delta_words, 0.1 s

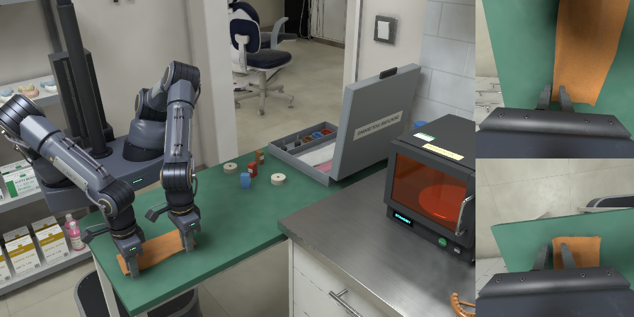R -327 790 868, 0 100 0, -54 0 84, 24. L -191 790 955, 0 100 1, -54 0 84, 16. Base. Camera 804, -3 48 88, 100 6 0

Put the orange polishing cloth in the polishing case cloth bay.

R left 1 down 3 away 2 tipaway 0 close 12 L left 1 down 3 away 1 tipaway 0 close 7 B500500500
